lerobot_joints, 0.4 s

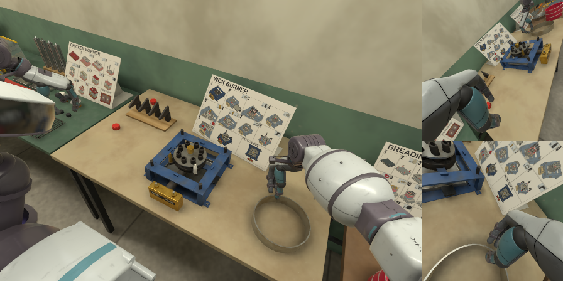R joints 130 65 -112 104 89 -62 8, 683 -371 64, -32 -19 -93, 80 47 -38, 19, tips 22 37 154, 34 76 155, 9 77 155. L joints 147 103 -101 130 98 -68 -7, 495 438 241, 0 1 -100, -82 57 0, 20, tips 22 -30 153, 23 -87 155, 9 -54 93. Torso joints 388. Base. Camera 102 -351 768, 67 30 -68, 46 -88 6
{"right_j1.pos": 130.4, "right_j2.pos": 65.5, "right_j3.pos": -111.7, "right_j4.pos": 103.5, "right_j5.pos": 88.9, "right_j6.pos": -61.8, "right_j7.pos": 7.6, "right_grip.pos": 16, "right_thumb_x.pos": 21.5, "right_thumb_y.pos": 37.1, "right_thumb_z.pos": 153.8, "right_index_x.pos": 33.5, "right_index_y.pos": 76.0, "right_index_z.pos": 155.1, "right_middle_x.pos": 8.7, "right_middle_y.pos": 77.1, "right_middle_z.pos": 154.6, "left_j1.pos": 146.9, "left_j2.pos": 103.2, "left_j3.pos": -101.5, "left_j4.pos": 129.8, "left_j5.pos": 98.3, "left_j6.pos": -67.9, "left_j7.pos": -7.2, "left_grip.pos": 17, "left_thumb_x.pos": 21.7, "left_thumb_y.pos": -29.5, "left_thumb_z.pos": 152.9, "left_index_x.pos": 22.5, "left_index_y.pos": -86.5, "left_index_z.pos": 154.9, "left_middle_x.pos": 9.0, "left_middle_y.pos": -53.9, "left_middle_z.pos": 93.2, "t1.pos": 388.4, "forward.pos": 0.0, "left.pos": 0.0, "turn_left.pos": 0.0}

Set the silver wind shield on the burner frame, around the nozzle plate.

{"right_j1.pos": 127.9, "right_j2.pos": 65.0, "right_j3.pos": -111.9, "right_j4.pos": 102.9, "right_j5.pos": 87.3, "right_j6.pos": -59.6, "right_j7.pos": 8.0, "right_grip.pos": 2, "right_thumb_x.pos": 21.6, "right_thumb_y.pos": 45.8, "right_thumb_z.pos": 153.6, "right_index_x.pos": 33.6, "right_index_y.pos": 64.9, "right_index_z.pos": 155.3, "right_middle_x.pos": 8.8, "right_middle_y.pos": 69.1, "right_middle_z.pos": 154.7, "left_j1.pos": 146.9, "left_j2.pos": 103.2, "left_j3.pos": -101.5, "left_j4.pos": 129.8, "left_j5.pos": 98.3, "left_j6.pos": -67.9, "left_j7.pos": -7.2, "left_grip.pos": 17, "left_thumb_x.pos": 21.8, "left_thumb_y.pos": -29.3, "left_thumb_z.pos": 153.0, "left_index_x.pos": 22.4, "left_index_y.pos": -86.3, "left_index_z.pos": 155.3, "left_middle_x.pos": 8.9, "left_middle_y.pos": -54.5, "left_middle_z.pos": 92.6, "t1.pos": 388.3, "forward.pos": -0.1, "left.pos": -0.2, "turn_left.pos": 0.0}
